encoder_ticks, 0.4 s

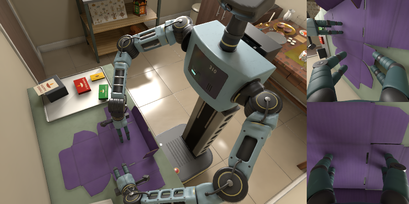R joints 64 31 -92 88 -113 74 -29, 462 -113 814, 0 0 -100, -1 -100 0, 112, tips 19 -65 131, 19 68 130, -19 68 131, -19 -66 131. L joints 71 36 -99 61 -44 55 89, 549 122 871, -2 -70 -72, 3 71 -70, 57, tips 19 40 131, 19 -33 131, -19 -33 131, -19 40 131. Torso joints 750. Base. Camera 586 357 1723, -33 -49 -81, -88 48 7
2775,2404,1002,3049,768,2888,1713,112,19,-65,131,19,68,130,-19,68,131,-19,-66,131,2861,2455,921,2739,1549,2677,3058,57,19,40,131,19,-33,131,-19,-33,131,-19,40,131,750,0,0,2048

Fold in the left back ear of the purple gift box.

2769,2397,998,3036,767,2882,1705,103,19,-66,132,19,65,132,-19,65,132,-19,-65,132,2939,2400,853,2805,1533,2613,3183,36,19,28,130,19,-25,130,-19,-24,130,-19,25,130,748,0,0,2048
